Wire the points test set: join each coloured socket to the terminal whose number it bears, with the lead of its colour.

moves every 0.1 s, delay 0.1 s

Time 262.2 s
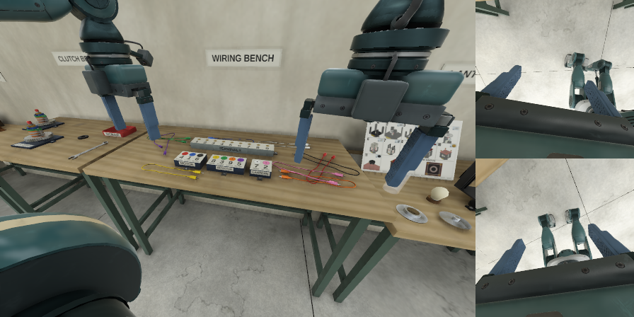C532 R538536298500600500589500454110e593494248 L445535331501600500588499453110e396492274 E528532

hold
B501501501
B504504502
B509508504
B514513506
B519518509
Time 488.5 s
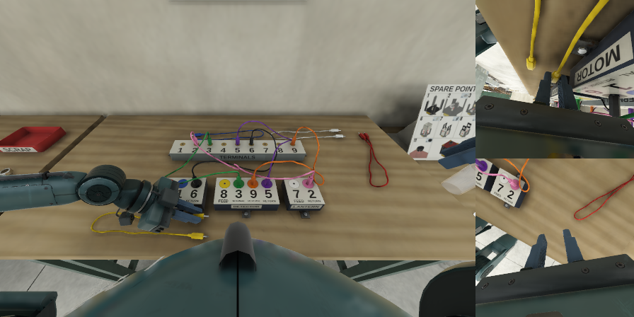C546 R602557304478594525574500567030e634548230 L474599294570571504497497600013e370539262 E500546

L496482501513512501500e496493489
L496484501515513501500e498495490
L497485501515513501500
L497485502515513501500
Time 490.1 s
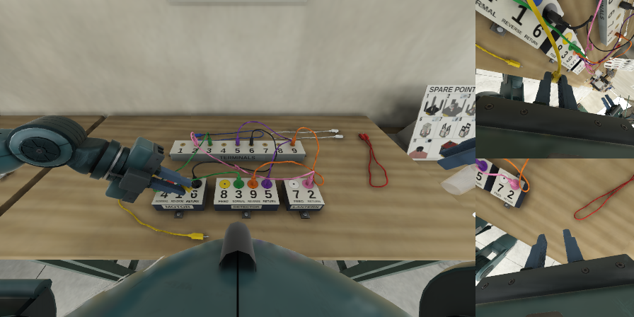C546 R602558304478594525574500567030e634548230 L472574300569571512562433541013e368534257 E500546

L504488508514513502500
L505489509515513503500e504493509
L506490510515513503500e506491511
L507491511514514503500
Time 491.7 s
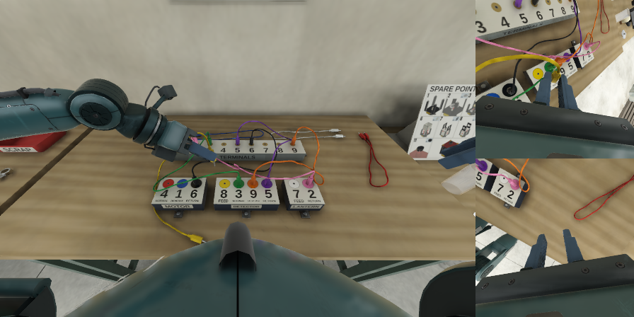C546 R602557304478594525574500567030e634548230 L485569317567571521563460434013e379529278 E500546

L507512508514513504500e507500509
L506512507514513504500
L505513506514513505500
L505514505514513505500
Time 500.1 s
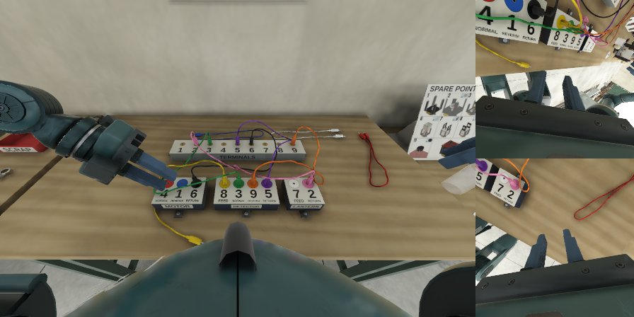C546 R602557304478594525574500567030e634548230 L465567295569573497572433517029e367533251 E500546

L494508490485489501500
L495509490485489501500
L496510491485489502500
L496511492484488502500
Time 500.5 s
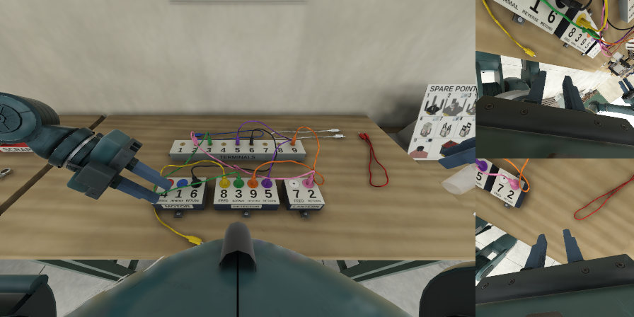C546 R603557304478594525574500567030e634548230 L463570291568572492568441544029e366535249 E500546

L496512493484488502500
L497512494485489502500
L498513495485489503500
L498513496485489503500
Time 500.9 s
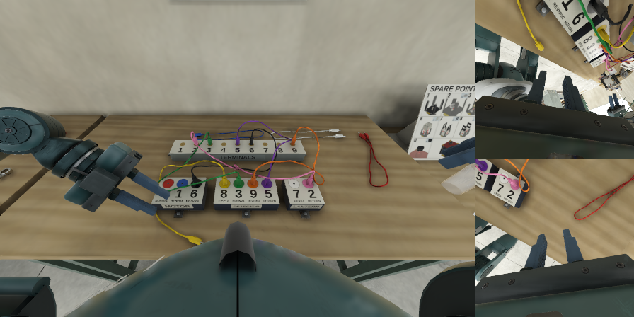C546 R603557304478594525574500567030e634548230 L461575288568572487560456566029e366536248 E500546

L498514496485489503500
L499514496485489503500
L499514497485488504500
L499514498485488504500e502498504
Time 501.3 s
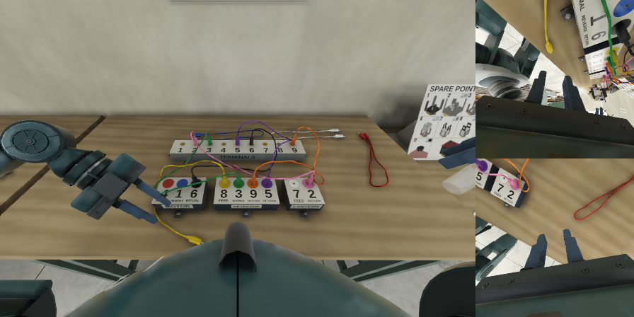C546 R603557304478594525574500567030e634548230 L461581286567571481549475583029e366537249 E500546

L499514499485489504500e501497505
L499514499486490504500
L500516499490492503500
L500516499494495502500
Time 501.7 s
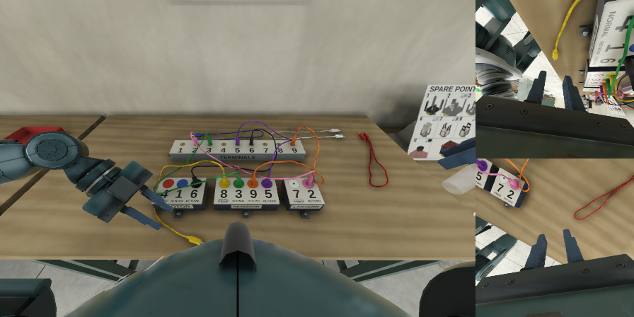C546 R602558304478594525574500567030e634548230 L460586286567571477538494592029e367537251 E500546

L499511499497498501500
hold
hold
hold
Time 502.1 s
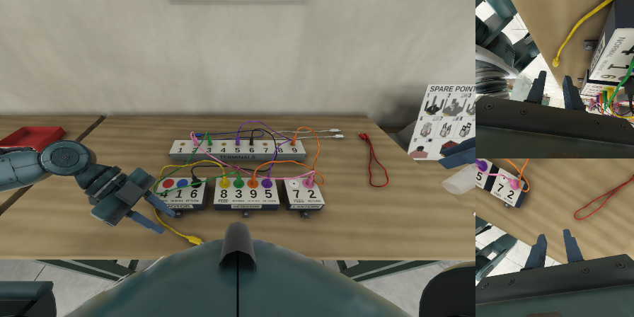C546 R603557304478594525574500567030e634548230 L460591285567571476533501594029e367537252 E500546

L514510496501499500500
L528520492501498500500
L534525490501497500500
L531524491501497500500
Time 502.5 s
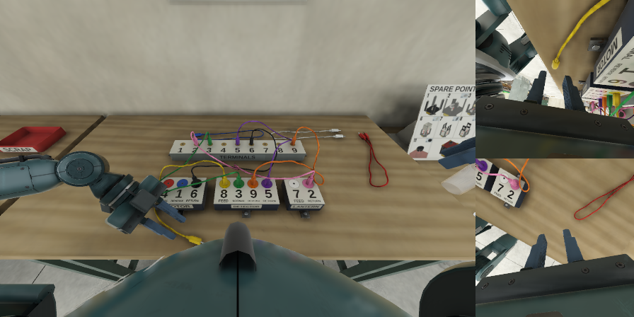C546 R602558304478594525574500567030e634548230 L469597283567571478531500595029e369538260 E500546

L521521493
L510517496e507503515
L502513499e503500507
L500510500
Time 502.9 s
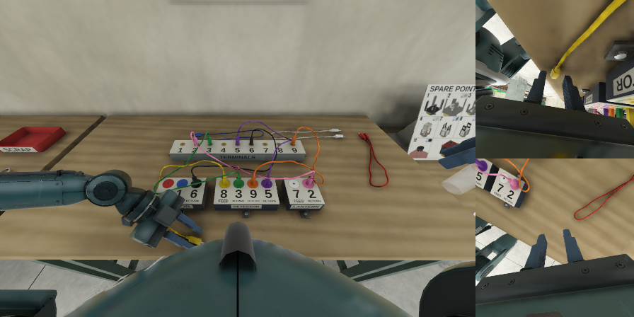C546 R603558304478594525574500567030e634548230 L475605281567571479530500595029e372540267 E500546

hold
hold
L500504500
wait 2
L499502500
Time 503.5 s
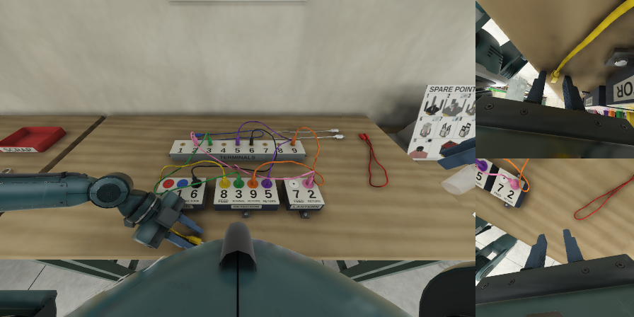C546 R602558304478594525574500567030e634548230 L475605281568571479530500596029e372540267 E500546

L498501500500500500470
hold
hold
hold
hold
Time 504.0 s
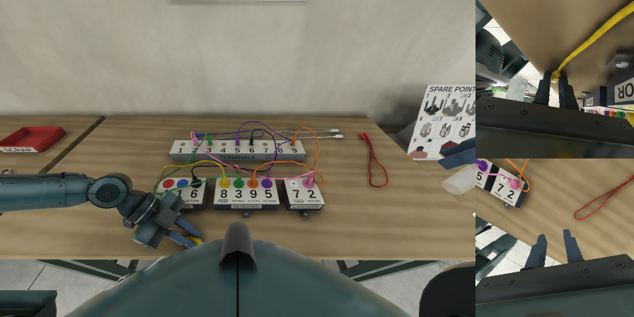C546 R603558304478594525574500567030e634548230 L475605281568570479530500595014e372540267 E500546

hold
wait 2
L495490504
L490478506
L483463508
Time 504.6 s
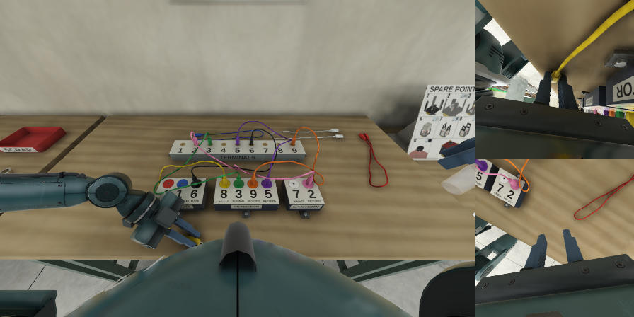C546 R602558304478594525574500567030e634548230 L473603282568571479529500596013e371539263 E500546

L478455510501500500500
L474451513506503499500
L471453515511507498500
L469455518514509498500
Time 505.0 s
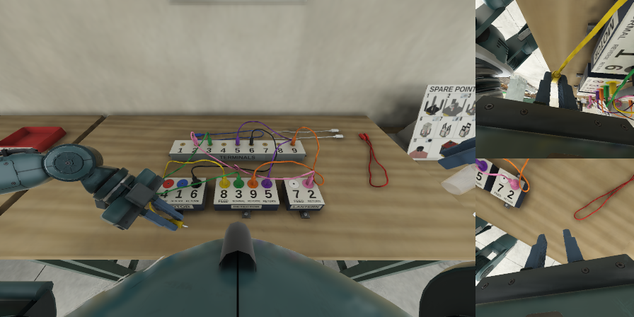C546 R602558304478594525574500567030e634548230 L464584286568571482532493595013e367536250 E500546

L468456521515510498500
L469458524516510499500
L470459526516510499500
L473459529516510499500
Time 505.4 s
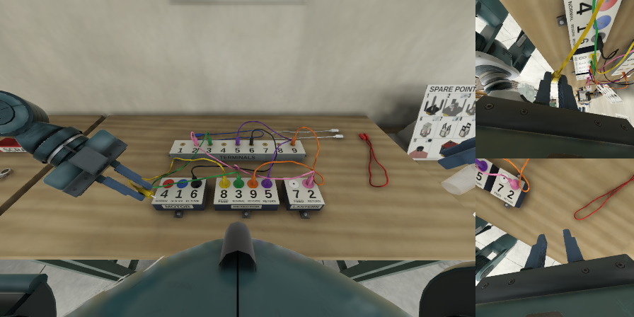C546 R603558304478594525574500567030e634548230 L451566295567573489544472585013e366535244 E500546

L476458531516510500500
L480458534517510500500
L485458535517510500500e506483520
L491459537516510501500e508479524
